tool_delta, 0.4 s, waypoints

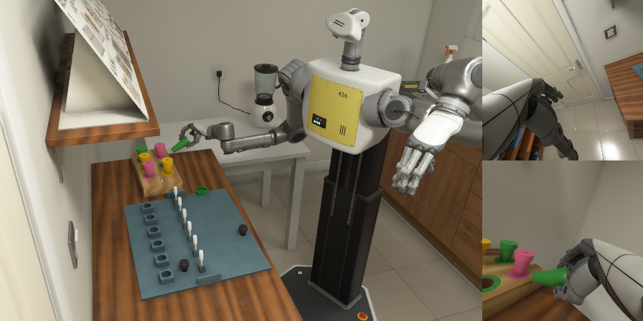R -246 930 1812, -60 79 12, -58 -54 61, 32, tips 15 27 134, 26 75 136, 7 75 135, -11 46 60. L 385 475 785, 0 100 0, 73 0 68, 104, tips 9 10 133, 25 -112 135, 7 -113 135, -11 -113 131. Base. Camera 1901, 1 49 87, 100 -2 0

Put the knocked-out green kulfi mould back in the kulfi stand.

R548503495502485449485t502524492i498487496m500488496r500499501 L500501500 B500500500
